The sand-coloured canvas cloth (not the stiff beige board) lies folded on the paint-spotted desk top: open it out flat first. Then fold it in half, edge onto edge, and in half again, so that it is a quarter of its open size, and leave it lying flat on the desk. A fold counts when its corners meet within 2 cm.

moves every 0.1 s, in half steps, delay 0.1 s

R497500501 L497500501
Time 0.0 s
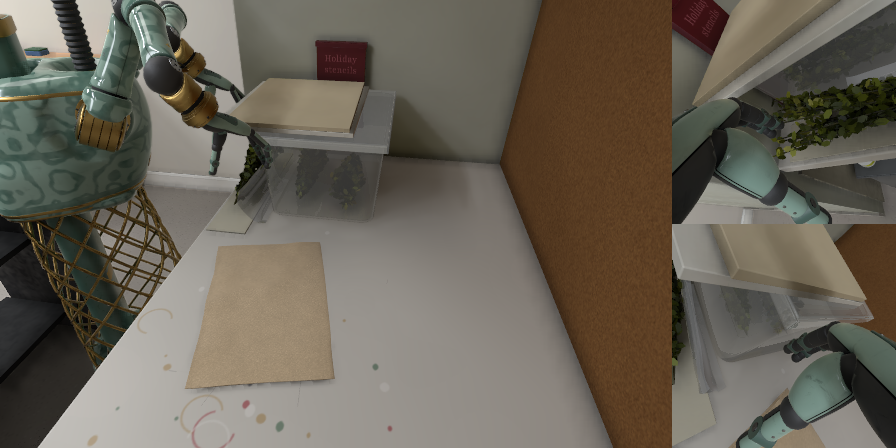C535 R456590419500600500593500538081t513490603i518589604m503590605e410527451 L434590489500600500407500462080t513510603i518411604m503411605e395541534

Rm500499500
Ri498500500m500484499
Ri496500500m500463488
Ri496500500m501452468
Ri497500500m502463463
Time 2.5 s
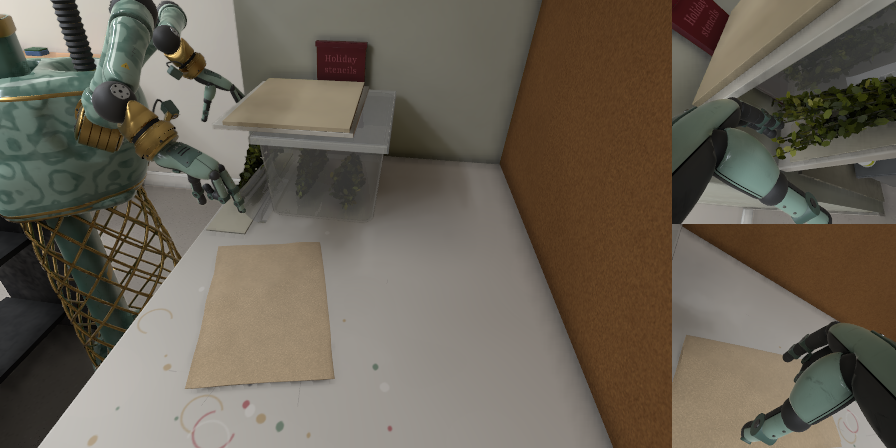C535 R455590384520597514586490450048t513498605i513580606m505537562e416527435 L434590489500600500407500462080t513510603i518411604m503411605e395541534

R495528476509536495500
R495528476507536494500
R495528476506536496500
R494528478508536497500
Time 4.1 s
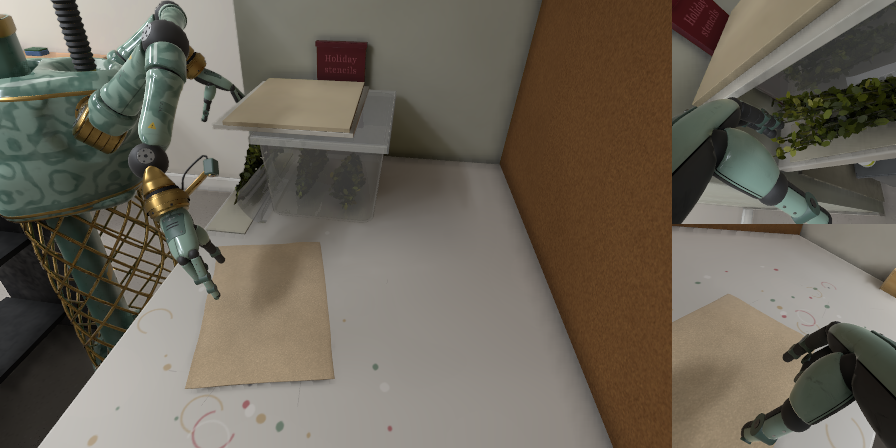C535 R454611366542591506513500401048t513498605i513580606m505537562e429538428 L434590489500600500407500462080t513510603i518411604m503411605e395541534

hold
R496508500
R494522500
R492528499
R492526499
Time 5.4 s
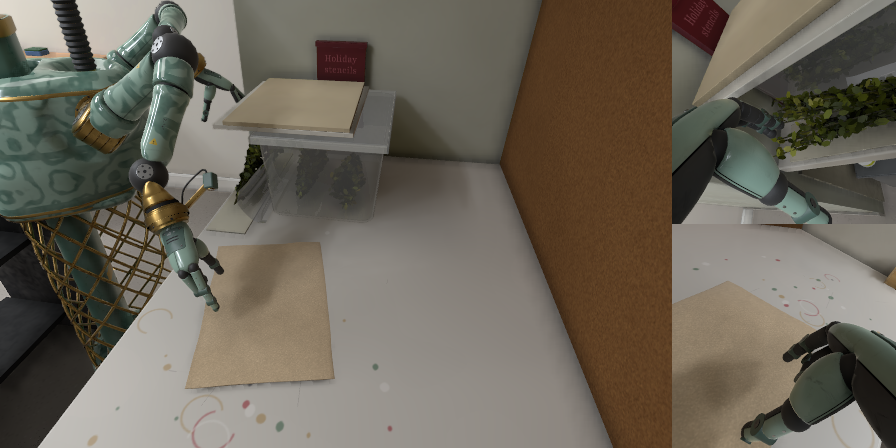C535 R453617366542591507514501401048t513498605i513580606m505537562e433543426 L434590489500600500407500462080t513510603i518411604m503411605e395541534

R497510501
R497510501
R497510501
R497510501
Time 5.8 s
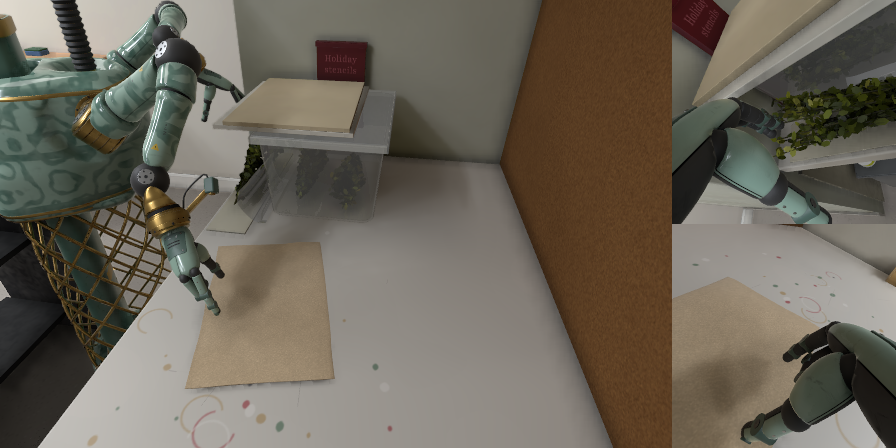C535 R453620366542591507514501401048t513498605i513580606m505537562e434545426 L434590489500600500407500462080t513510603i518411604m503411605e395541534

R497510501
R497510501
R497510501
R497512501
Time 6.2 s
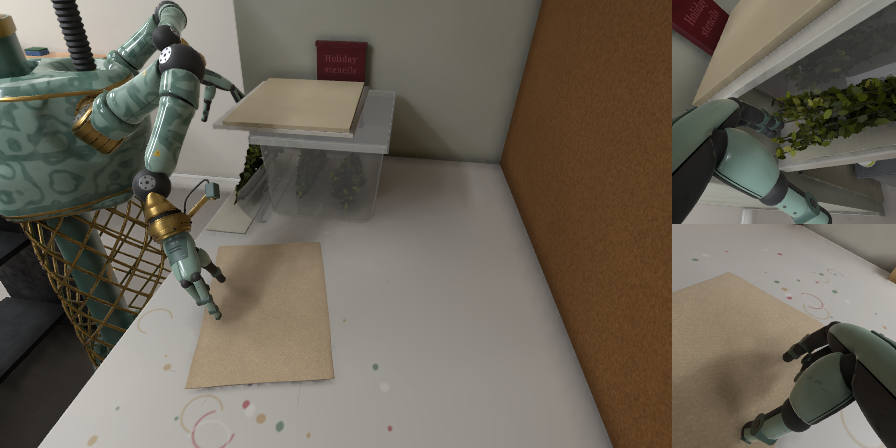C535 R453622366542591507514501401048t513498605i513580606m505537562e435547425 L434590489500600500407500462080t513510603i518411604m503411605e395541534

R497512501
R497510501
R497500501i499499500
Rt499506501i499494501m500500499
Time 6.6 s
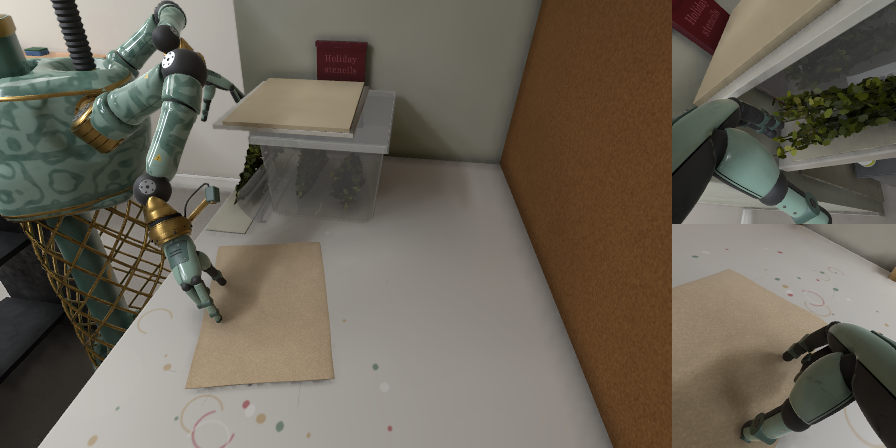C535 R453623366542591506514501401048t514498605i514581606m505537562e436548425 L434590489500600500407500462080t513510603i518411604m503411605e395541534

Rt499511501i499488501m500500497
Rt500513501i500487501
R497500503m500500497
Rt500508500i500492500m500500497
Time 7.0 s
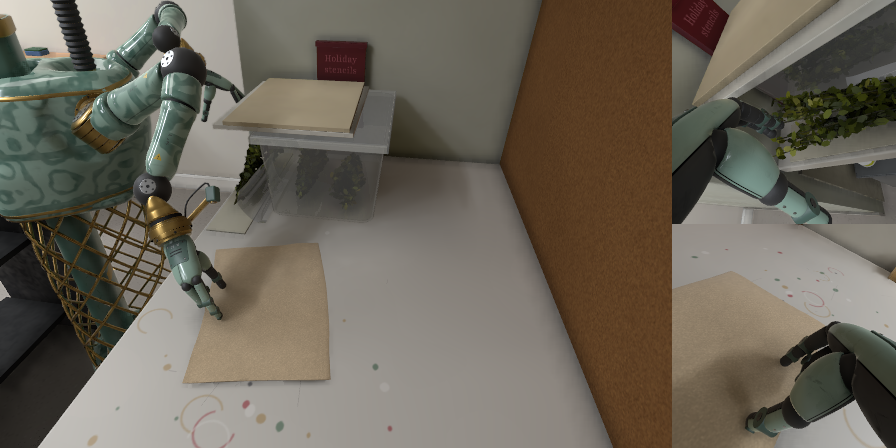C535 R453623366542591506514501401034t513508606i513571607m505537560e436548425 L434590489500600500407500462080t513510603i518411604m503411605e395541534

Rt500504499i500495499
Rt500500499i500499499m500500497
Rt499498499
Rt499503499i499496499m500500498
Rt500510499i500489499
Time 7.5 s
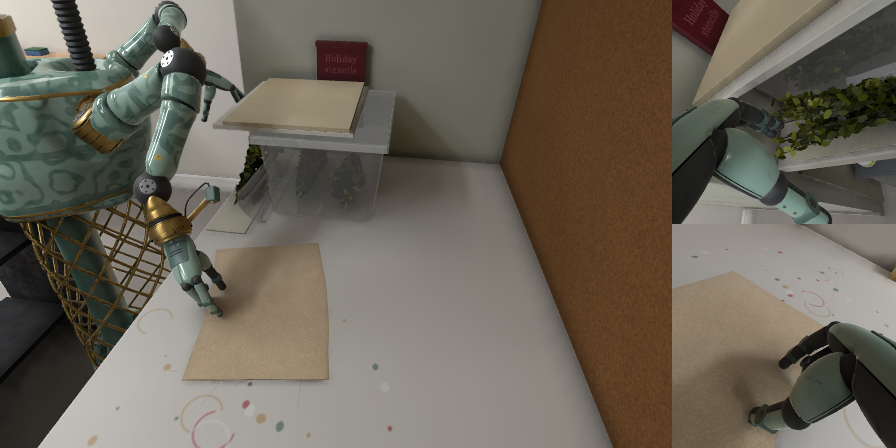C535 R453623366542591507514501401031t513509605i513569606m505537556e436548425 L434590489500600500407500462080t513510603i518411604m503411605e395541534

R497502503t500517498i501483498m500501499
R497502503502500501500t500517497i501483497m500501498
R497502501t500516496i501485496
R498500499500500500500t500513497i501488497
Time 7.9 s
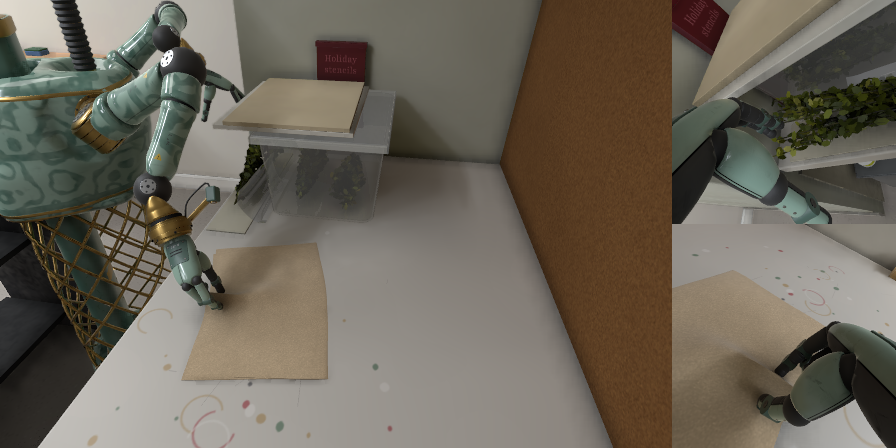C535 R453623366541591507514502401006t514526602i514552603m505538554e436548424 L434590489500600500407500462080t513510603i518411604m503411605e395541534

R497498501498500499500m500500499
R497498503496500498500t500506499i500494499
Rt500506499i500494499
Rt501506498i501494498
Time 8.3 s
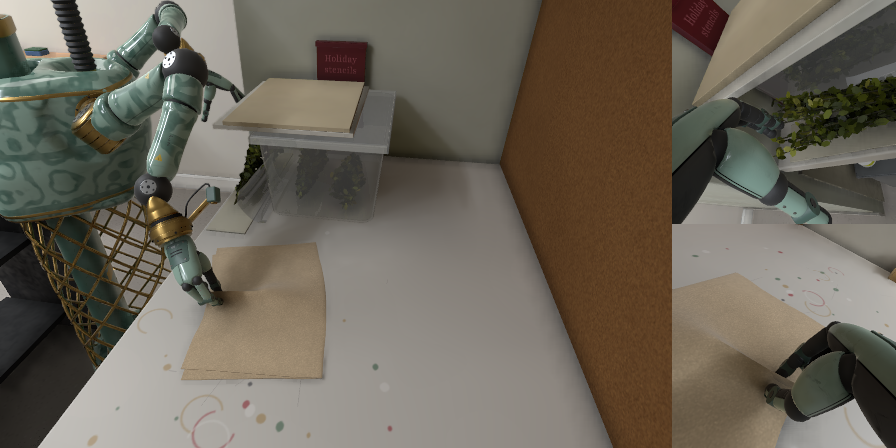C535 R453623366542591506514500401000t513533602i514546602m505538553e436548425 L434590489500600500407500462080t513510603i518411604m503411605e395541534

Rt501507498i501493498
R497500501502500501500t501508498i501492498
hold
Rt501509497i502491497
Rt501510497i502490497
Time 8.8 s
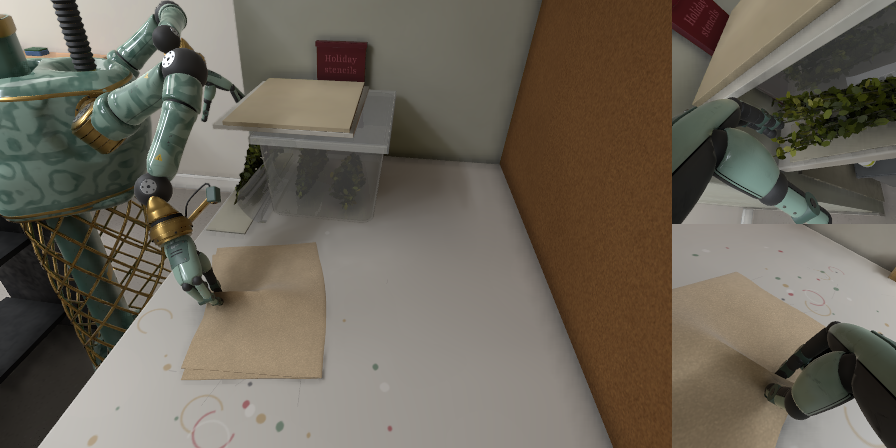C535 R453623366541591507514501401000t513533602i514546603m505538553e436548425 L434590489500600500407500462080t513510603i518411604m503411605e395541534

Ri502490496
hold
Rt501511496i501489496
R498500499
hold
Rt501512495i502489495
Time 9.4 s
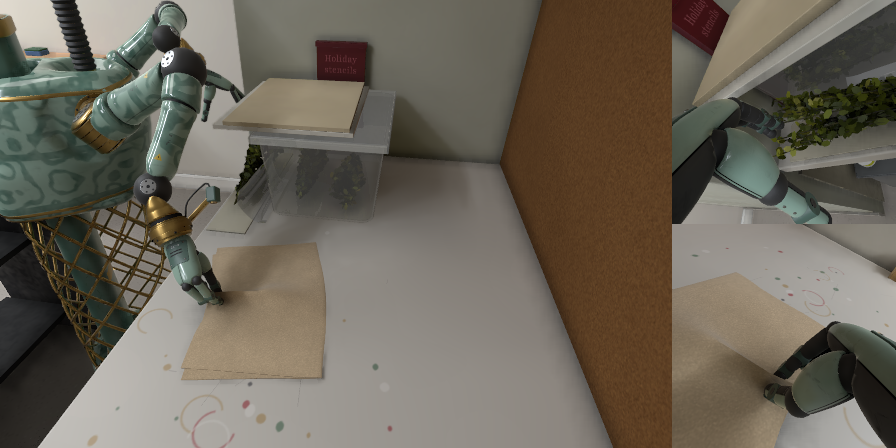C535 R453623366541591507514501401000t513533603i514545604m505538553e436548425 L434590489500600500407500462080t513510603i518411604m503411605e395541534

Ri502488495
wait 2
Re494494493
Re482480480
Re472470469
Re469472465
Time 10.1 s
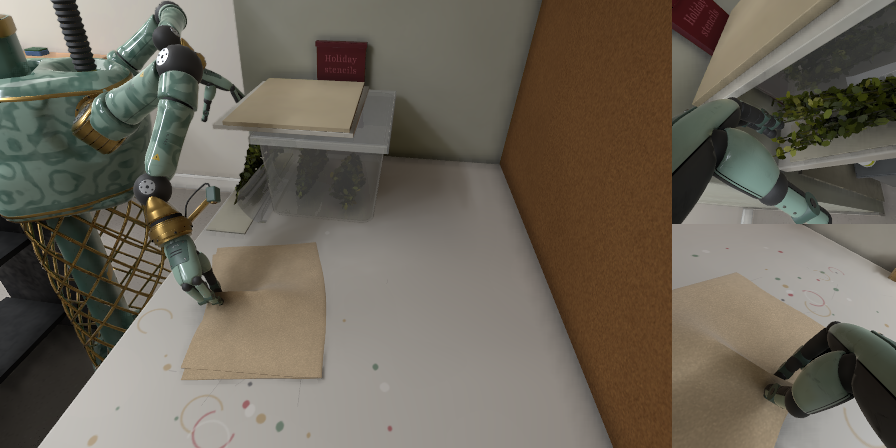C535 R453623366541591506514501401000t513533603i514545604m505538553e434546423 L434590489500600500407500462080t513510603i518411604m503411605e395541534

Re470476468
Re469480470
R501482503
R507454503
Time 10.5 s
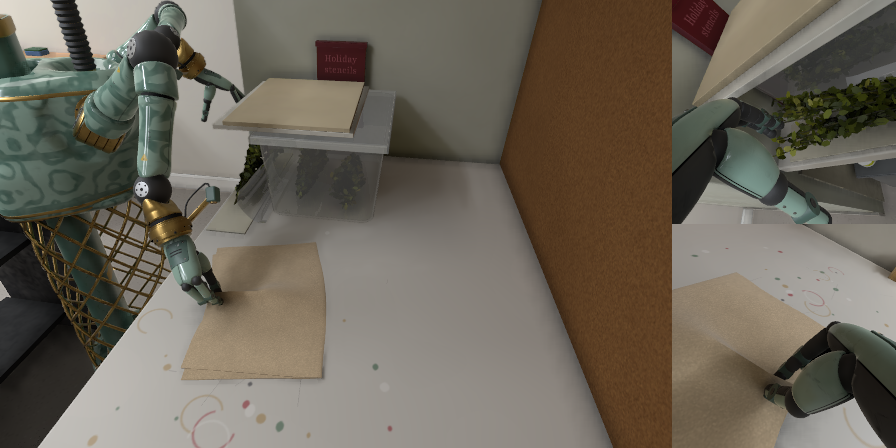C535 R453623366542591506514501401000t513533603i514545604m505538553e427540416 L434590489500600500407500462080t513510603i518411604m503411605e395541534

R514430504498500499500
R516416504
R524416506499500497500
R537422505500502494500
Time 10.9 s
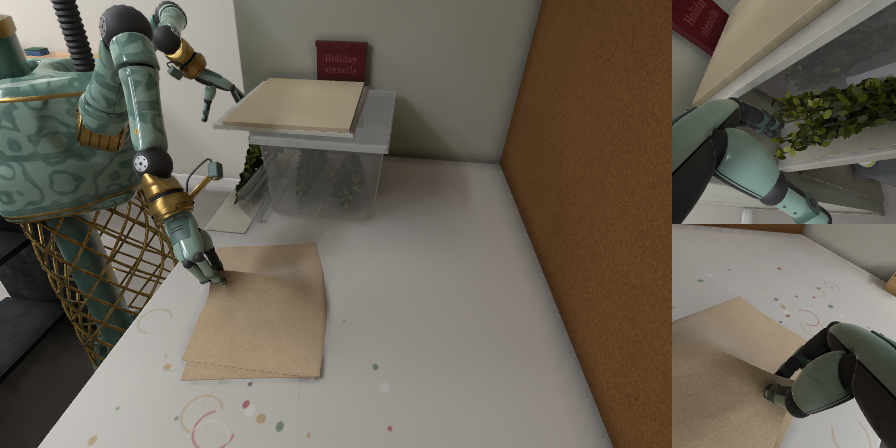C535 R456610366541591506514500401000t513533603i514545604m505538553e417530419 L434590489500600500407500462080t513510603i518411604m503411605e395541534

R552432505499500491500
R565440505500500489500
R571450506501500487500
R575460507502500486500
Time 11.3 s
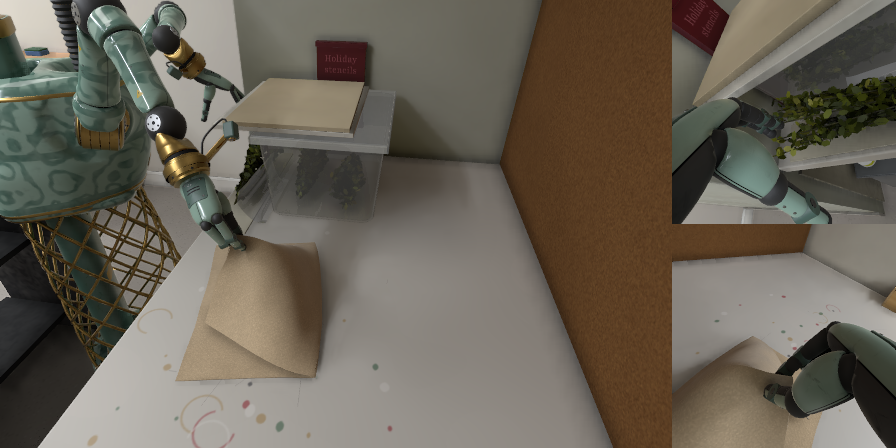C535 R469593367547588506513500401000t513533603i514545604m505538553e410527420 L434590489500600500407500462080t513510603i518411604m503411605e395541534

R577478508502500486500
R581498508502500484500
R583512509502500484500
R583518509501500483500
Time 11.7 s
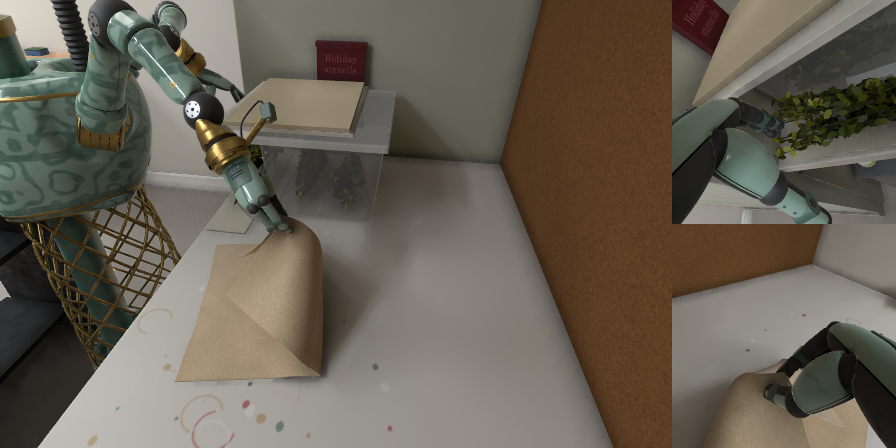C535 R488590369556582508513500401000t513532603i514545604m505538553e420533418 L434590489500600500407500462080t513510603i518411604m503411605e395541534

R578530506501500483500
R569544505502498486500
R562554507502498486500t501513495
R556560506502500486500
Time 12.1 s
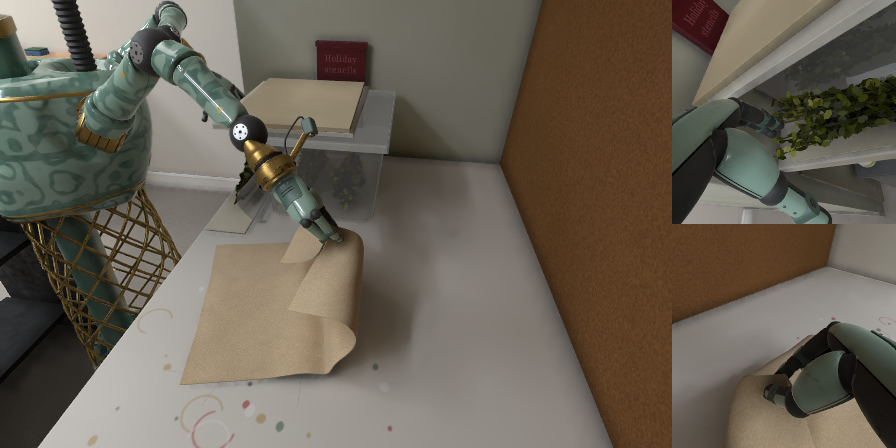C535 R505598370564576509513500401000t513532603i514545604m505538553e432545418 L434590489500600500407500462080t513510603i518411604m503411605e395541534

R546554504500500489500
R533540503499500491500
R516524502
hold
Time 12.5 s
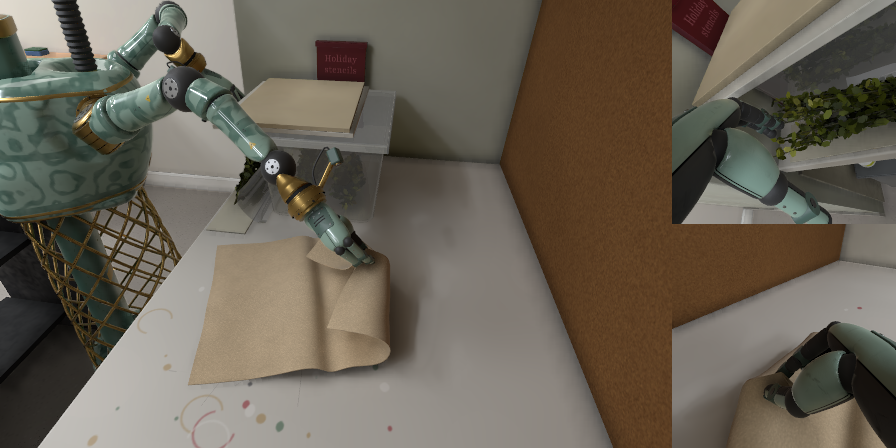C535 R515608371570571509513500401000t513532603i514545604m505538553e438556418 L434590489500600500407500462080t513510603i518411604m503411605e395541534

R495500502
hold
hold
hold
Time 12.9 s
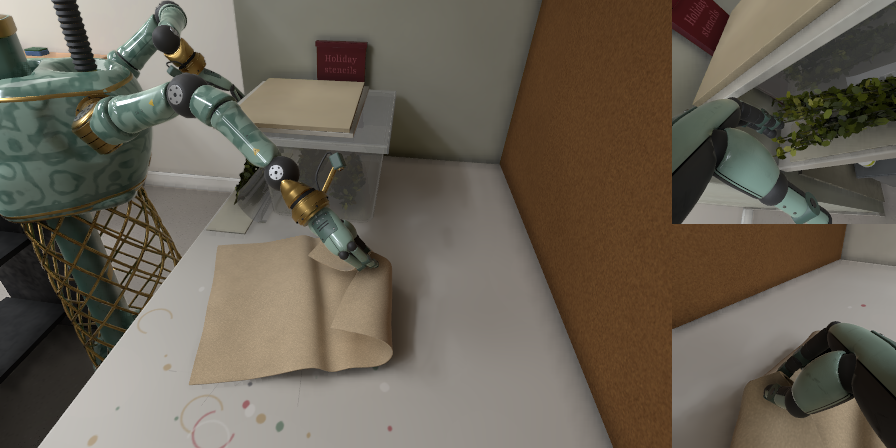C535 R515608371570571509513500401000t513532603i514545604m505538553e438556418 L434590489500600500407500462080t513510603i518411604m503411605e395541534

hold
R494498504
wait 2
R495498502
hold
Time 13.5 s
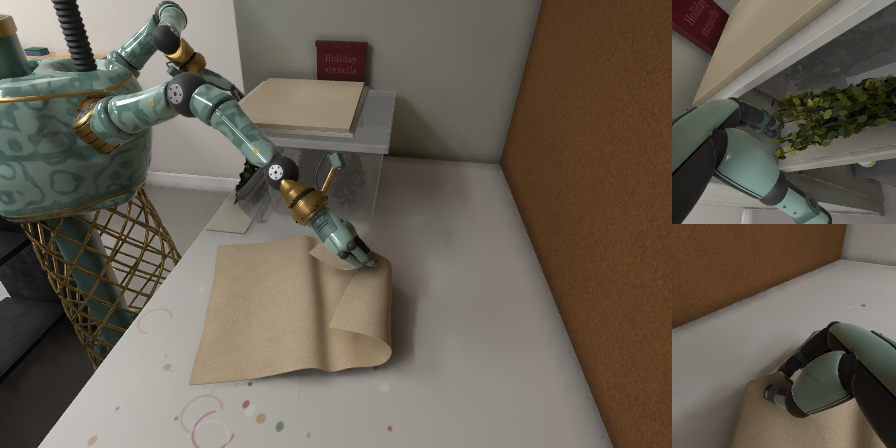C535 R515608371570571509513500401000t513532603i514545604m505538553e438556418 L434590489500600500407500462080t513510603i518411604m503411605e395541534

hold
R508502501501500498500
R523506501502500494500
R529506499501500492500
R527506498501500492500
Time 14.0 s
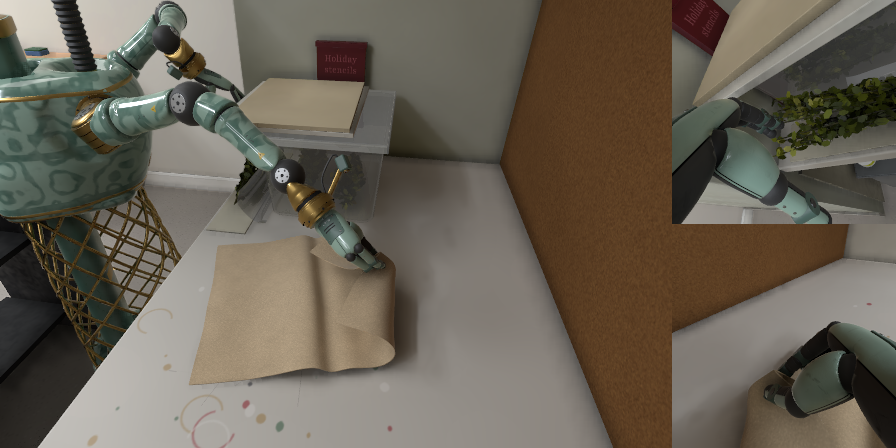C535 R519609371572569510513500401000t513532603i514544604m505538553e439559417 L434590489500600500407500462080t513510603i518411604m503411605e395541534

R517502501
hold
hold
hold
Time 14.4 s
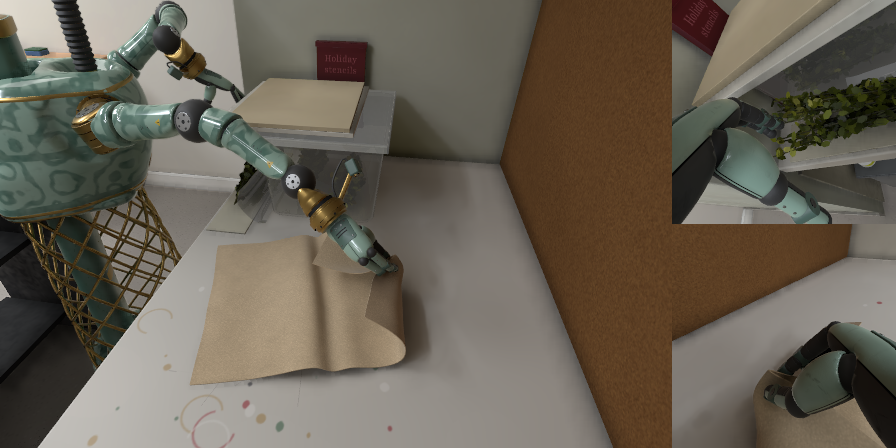C535 R523610370573567510513500401000t513532603i514544604m505538553e440566415 L434590489500600500407500462080t513510603i518411604m503411605e395541534

hold
R492500503
R490498504
hold
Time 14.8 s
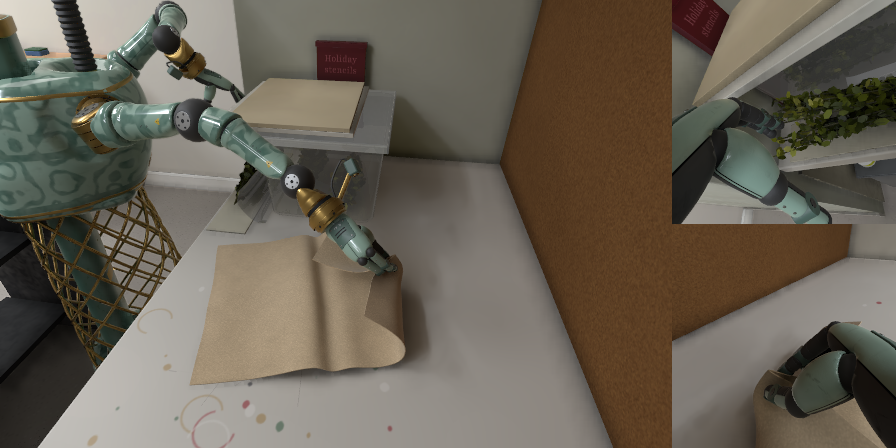C535 R523610371573567510513500401000t513532603i514544604m505538553e440565415 L434590489500600500407500462080t513510603i518411604m503411605e395541534

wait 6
Ri502489495
Rt501503500i501499500m500500502
Rt500482504i499521504m500498504
Rt500466502i498537502m500500506
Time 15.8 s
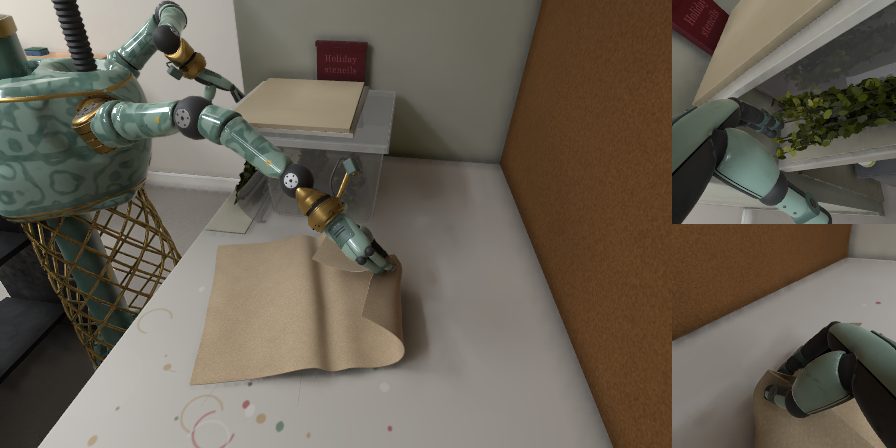C535 R523610371573567510513500401000t513531604i514546604m505538554e440565415 L434590489500600500407500462080t513510603i518411604m503411605e395541534

Rt500464500i498536500m500499507
hold
Rm500500504
hold
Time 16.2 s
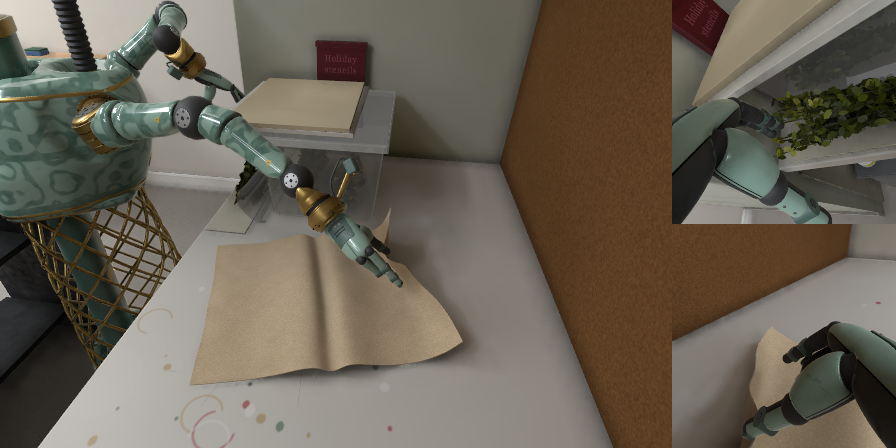C535 R523610371573567510513500401051t513496605i512583606m505536561e440565415 L434590489500600500407500462080t513510603i518411604m503411605e395541534

R492496503
R488476504497494501500
R480452502494488504500
R471432501491482507500
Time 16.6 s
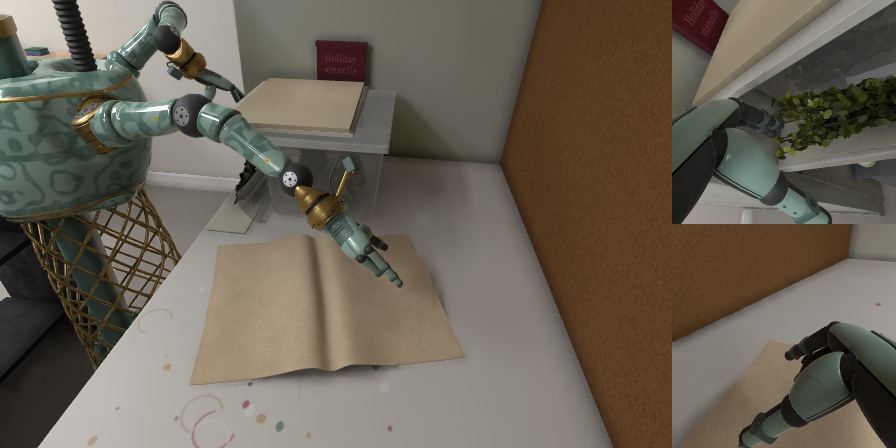C535 R522606371573568511516499401054t513494605i512584605m505537562e438559414 L434590489500600500407500462080t513510603i518411604m503411605e395541534

R467420501487478510500
R461436499485476511500
R456464497484474513500
R453490498484472513500
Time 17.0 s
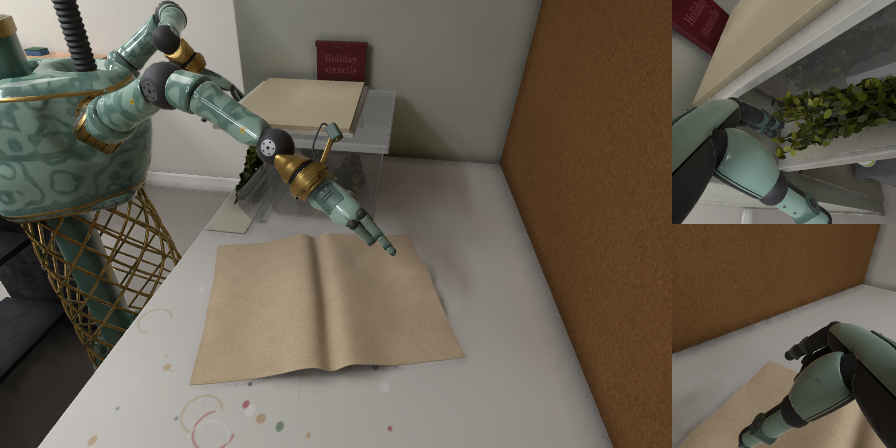C535 R515593370565574516533491406054t513494605i512584605m505537562e428547408 L434590489500600500407500462080t513510603i518411604m503411605e395541534

R453508498484470513500
R452514500484470513500
R452514500483470515500
R452512500484472513500
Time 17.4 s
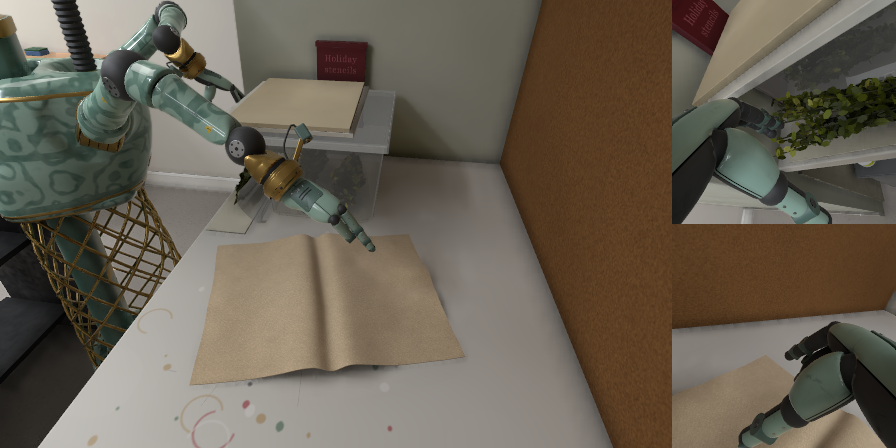C535 R505594369553583519554485417054t513494605i512584605m505537562e419544400 L434590489500600500407500462080t513510603i518411604m503411605e395541534

R454514502484472513500e467502471
R460514503486476512500e482498486
R469508502490480509500e496494500
R474506500490484509500e501494507
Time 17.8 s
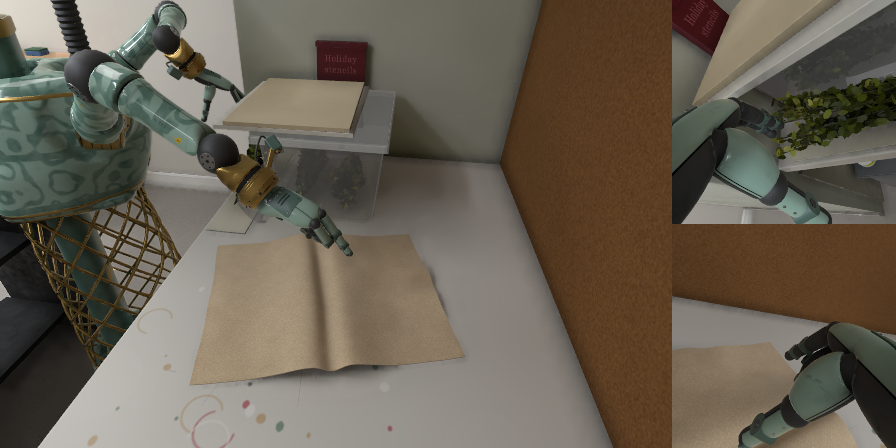C535 R496598369542589519570482431054t513494605i512584605m505537562e413542396 L434590489500600500407500462080t513510603i518411604m503411605e395541534

R472508499488482508500e503494508
R463510500487478510500e502492510
R457510499485474511500e502490512
R452510500482470512500e502492512
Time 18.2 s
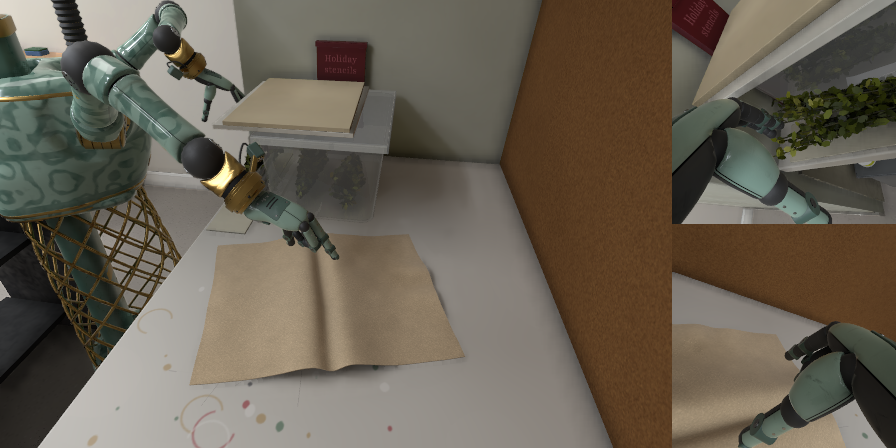C535 R489600369533593517580482443054t513494605i512584605m505537562e412539398 L434590489500600500407500462080t513510603i518411604m503411605e395541534

R452512500482470512500e502494510
R453512498484470513500e504496506
R454514500483470515500e504496506
R454516500483470515500e504496506
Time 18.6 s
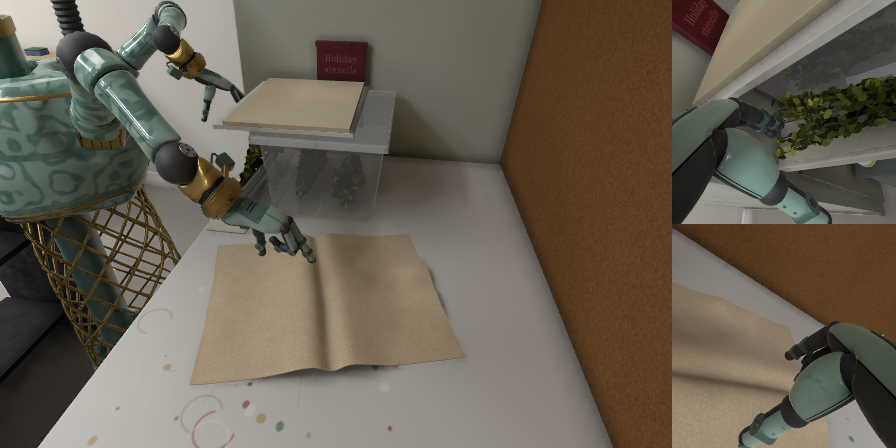C535 R480602368523597512591483462054t513494605i512584605m505537562e411538400 L434590489500600500407500462080t513510603i518411604m503411605e395541534

R452516502483470515500e504498506
R452514500484472513500e502498505
R452514500484472513500e503498503
R454514500484472513500e503498503
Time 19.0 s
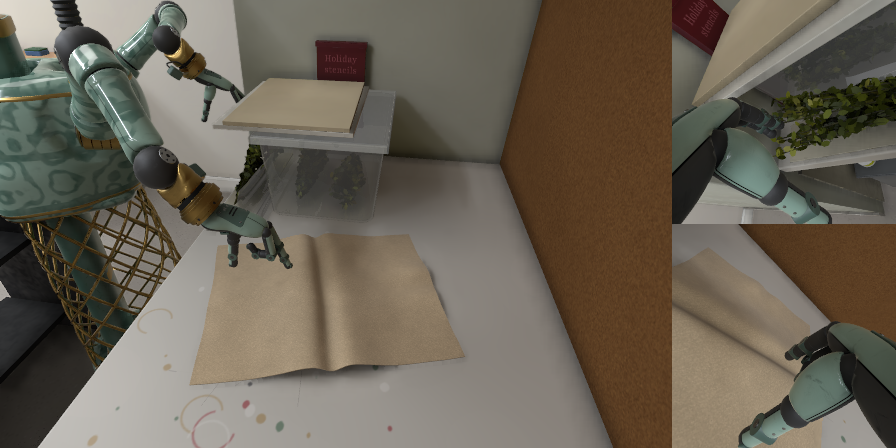C535 R470606367511599503598489485054t513494605i512584605m505537562e410536401 L434590489500600500407500462080t513510603i518411604m503411605e395541534

R458514502484474513500e505500504
R465510501487478510500e505500504
R473506502492484508500
R486504503
